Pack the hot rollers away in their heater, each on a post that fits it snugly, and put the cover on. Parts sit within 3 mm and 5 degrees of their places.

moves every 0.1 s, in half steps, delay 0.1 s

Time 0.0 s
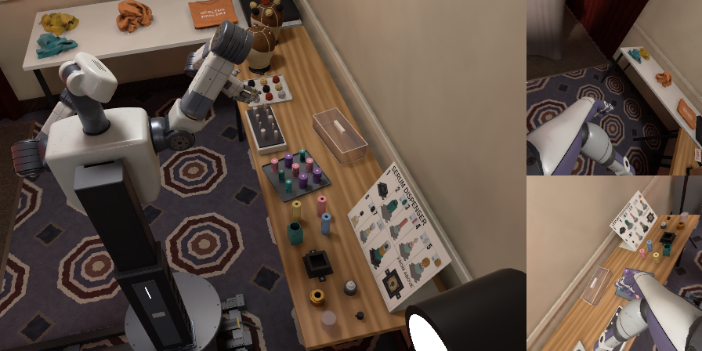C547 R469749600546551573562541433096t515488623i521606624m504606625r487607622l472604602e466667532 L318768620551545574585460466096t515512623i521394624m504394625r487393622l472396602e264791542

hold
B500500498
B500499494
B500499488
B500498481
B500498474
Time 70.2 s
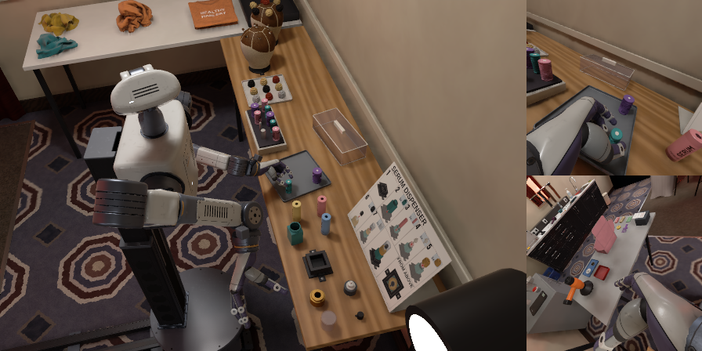C547 R486749376564551442423541451096t515488623i521606624m504606625r487607622l472604602e419667390 L503841558569562464454500411016t515475624i515431626m506457574r490460566l479461560e383809586

L500514500t500496500i500506500m500499500r500501500l500499500e502500502
L500506500r500500501
Lt500497500i500505500m500500501r500500501
Li500504499r500500499
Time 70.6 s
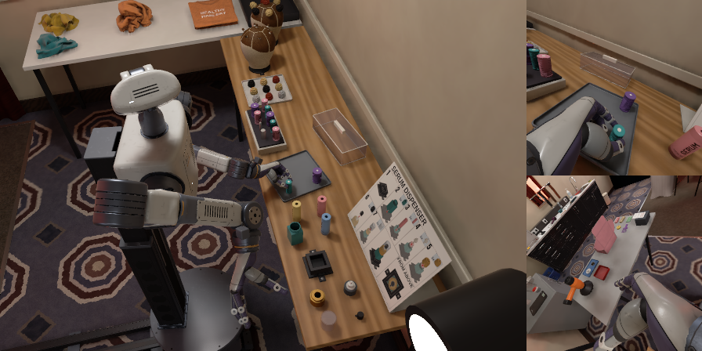C547 R486749376564551442423541451096t515488623i521606624m504606625r487607622l472604602e419667390 L503843558569562464454500411011t515472625i515436626m506456574r490460567l479460560e383809586

Lt500491497i501509497m500500497r500500497l500500498
Lt501486496i502513496m500500497
Li502512496m500500497r500500497l501500497
L497496508500498500500t501485496i502514496m500500497r500500497
L491488523500492500500m500500497r500500497l501500498
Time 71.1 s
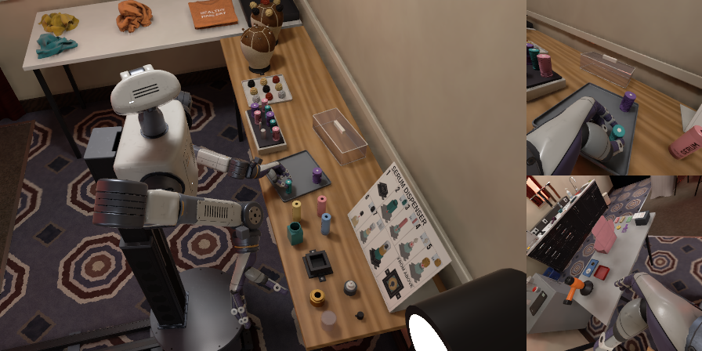C547 R486749376564551442423541451096t515488623i521606624m504606625r487607622l472604602e419667390 L503843558569563464454500411010t515471624i515437625m506456571r490460563l479460557e383809586

L482476547500484500500m500500497r500500497l500500498
L475466568500478500500e473482512
L469458585500474500500t502486496m500500497r500500497l500500498e469476521
L467456595500472500500e469474523
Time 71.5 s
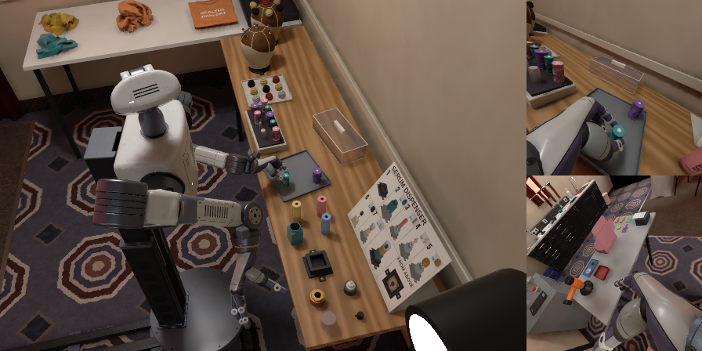C547 R486749376564551442423541451096t515488623i521606624m504606625r487607622l472604602e419667390 L500837568573563472465500406009t515471624i515437626m506456568r490460560l479460555e378805588

L465456598500470500500m500500497r500499498l500499498e468476517
L465454600502468500500e471478512
L465456600502466500500m500499497r499499499l500499498e477482505
L466456602502464500500e480486503
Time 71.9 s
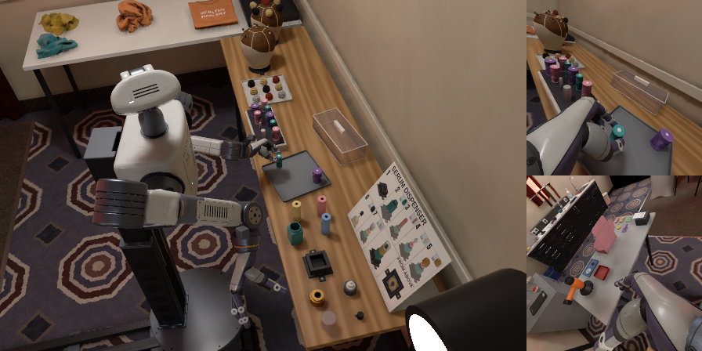C547 R486749376564551442423541451096t515488623i521606624m504606625r487607622l472604602e419667390 L493829588577563488484500401009t515471624i515437626m506456565r490459558l478459553e371801591

L464458604500462500500r500499499e486490502
L466460602500462500500e492492503
L466462602500462500500e497494505
L466464604500464500500r499499499l500499499e499496506
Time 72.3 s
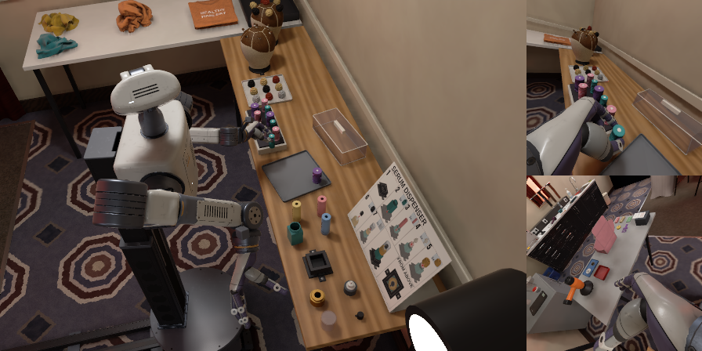C547 R486749376564551442423541451096t515488623i521606624m504606625r487607622l472604602e419667390 L485820609577563507510500400010t515471624i515437626m506455563r490459557l478459551e369799592

L464470606500466502500e501496508
L464476604502468502500e503496510
L469488595502468500500e507500507
L473502581500472500500e510506503
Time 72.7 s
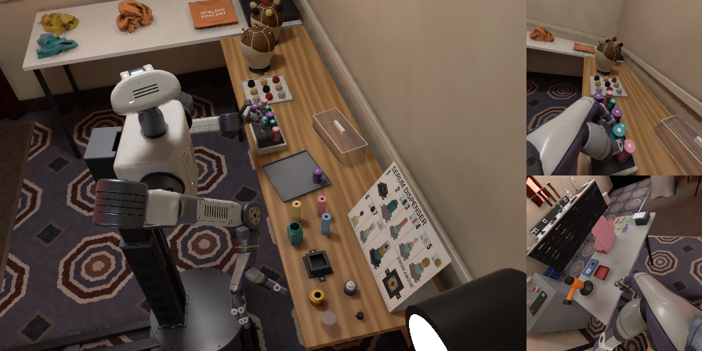C547 R486749376564551442423541451096t515488623i521606624m504606625r487607622l472604602e419667390 L478815630573563525532500405010t515471624i515437626m506455563r490458556l478458551e369798594

L482514557500476500500e516512496
L489522534500480500500
L496520515502484500500
L499512504
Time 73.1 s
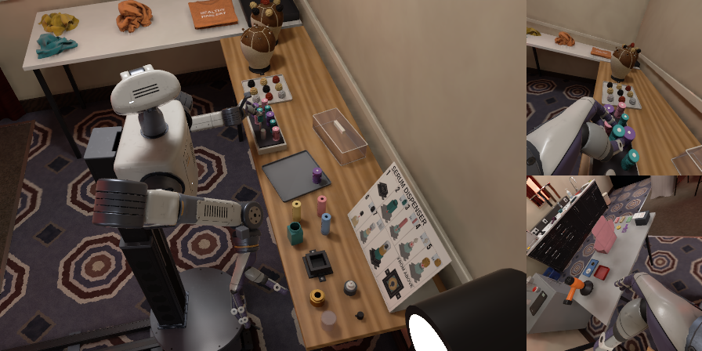C547 R486749376564551442423541451096t515488623i521606624m504606625r487607622l472604602e419667390 L474818641569563536546500411010t515471624i515437626m506455563r490458556l478458551e372800593

hold
hold
L500504498
L499510496
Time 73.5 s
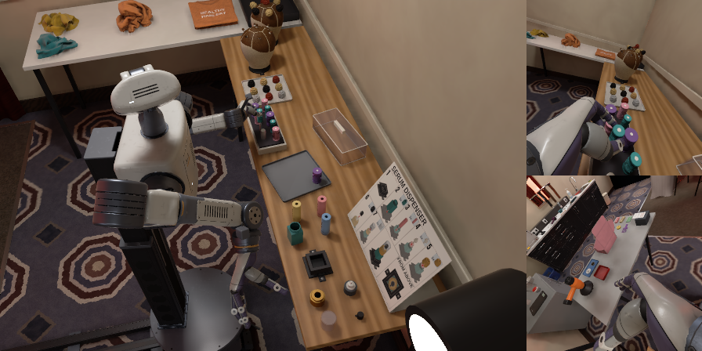C547 R486749376564551442423541451096t515488623i521606624m504606625r487607622l472604602e419667390 L474819641568563538548501412010t515471624i515437626m506455563r490458556l478458551e372801592

L500516498
L500520498
L500530500
L500538500e497502492
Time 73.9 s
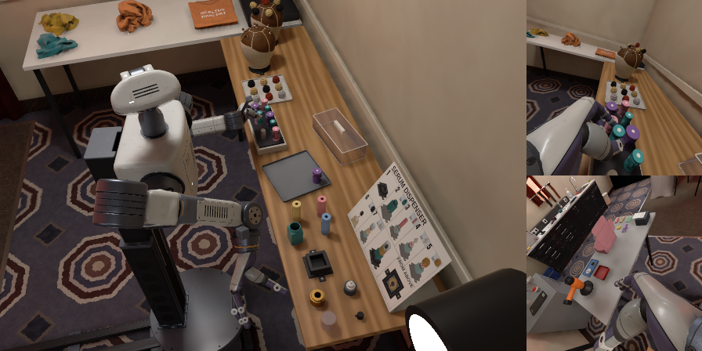C547 R486749376564551442423541451096t515488623i521606624m504606625r487607622l472604602e419667390 L474823641568563538548501412010t515471624i515437626m506455563r490458556l478458551e372802590

L500542500e497502494
L500542500e499502492
L500536500e501506490
L500524500
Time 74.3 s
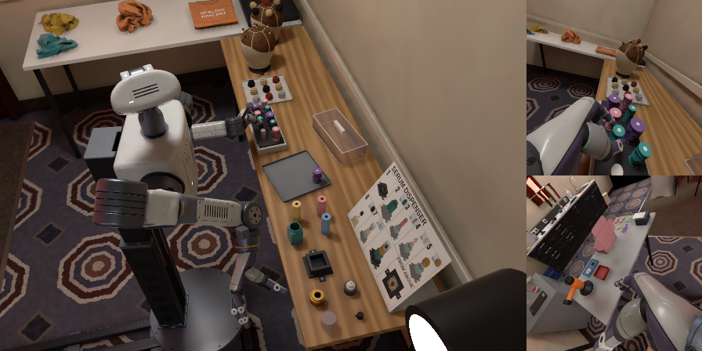C547 R486749376564551442423541451096t515488623i521606624m504606625r487607622l472604602e419667390 L474831641568563538548501412010t515471624i515437626m506455563r490458556l478458551e372803589

hold
hold
hold
Lt501493498i501507498
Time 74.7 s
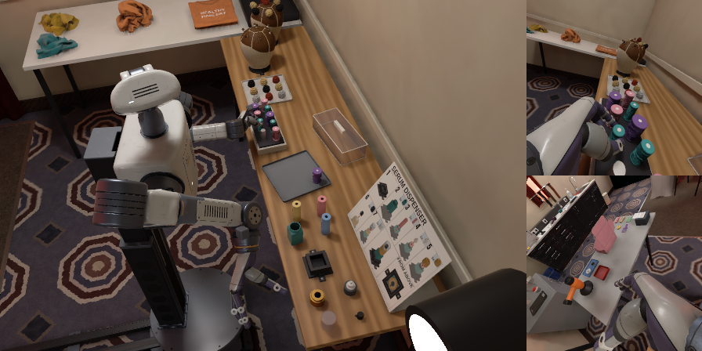C547 R486749376564551442423541451096t515488623i521606624m504606625r487607622l472604602e419667390 L474832641568563538548501412010t515471624i515436626m506455563r490458556l478458551e372803588

L500500500t500499500i500501500
Lt500502500i500498500
Lt500504500i500496500
Lt500505500i500496500
Lt500503500i500497500
Li500497500m500501505r500500503l501502503
